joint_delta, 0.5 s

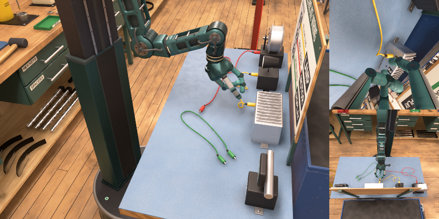R joints -16 4 107 1 -112 10, 471 97 92, 62 7 -78, 78 7 62, 32, tips 0 30 107, 19 11 153, -19 11 153. Torso joints 821. Base. Camera 772 -784 779, -45 63 -64, 84 54 -6

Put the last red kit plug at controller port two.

R429466549524504867499t500500500i500500500m500500500 B500500500
